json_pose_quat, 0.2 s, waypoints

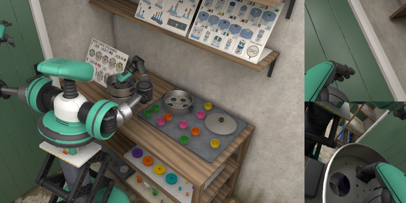R 502 7 953, -5 10 -99, -84 54 9, 45, tips 15 18 123, 24 80 125, 6 75 125, -10 43 56, -22 42 51. L 149 471 1383, 72 30 -62, -44 -49 -75, 96, tips 15 12 123, 21 -106 124, 4 -106 125, -13 -107 122, -28 -104 102. Base. Camera -699 -896 2052, 68 38 -63, 49 -87 0
{"right": {"position": [0.502, 0.007, 0.953], "rotation": [0.002, -0.475, 0.878, 0.053], "gripper": 0.045, "thumb": [0.015, 0.018, 0.123], "index": [0.024, 0.080, 0.125], "middle": [0.006, 0.075, 0.125], "ring": [-0.010, 0.043, 0.056], "little": [-0.022, 0.042, 0.051]}, "left": {"position": [0.149, 0.471, 1.383], "rotation": [0.326, -0.812, 0.389, -0.288], "gripper": 0.096, "thumb": [0.015, 0.012, 0.123], "index": [0.021, -0.106, 0.124], "middle": [0.004, -0.106, 0.125], "ring": [-0.013, -0.107, 0.122], "little": [-0.028, -0.104, 0.102]}, "base": [0.000, 0.000, 0.000]}

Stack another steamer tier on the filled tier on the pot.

{"right": {"position": [0.502, 0.008, 0.945], "rotation": [0.002, -0.476, 0.878, 0.054], "gripper": 0.029, "thumb": [0.018, 0.044, 0.118], "index": [0.024, 0.063, 0.123], "middle": [0.005, 0.064, 0.122], "ring": [-0.011, 0.043, 0.055], "little": [-0.021, 0.042, 0.051]}}
